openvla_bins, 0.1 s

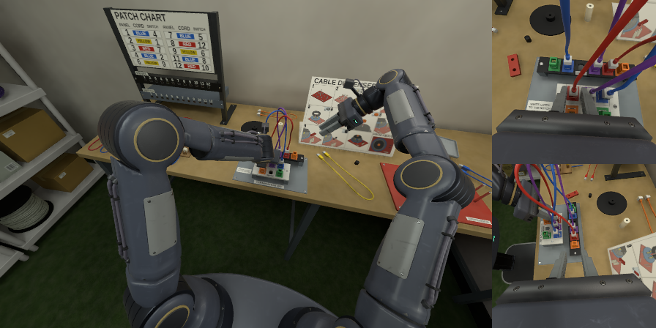R 282 -126 666, -61 42 67, 24 -71 66, 28. L 76 -24 735, 15 8 99, 97 18 -16, 26. Base. Camera 593, 0 -68 -73

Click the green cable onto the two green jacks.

128 130 126 128 129 130 92 127 128 126 128 128 128 72 128 128 128
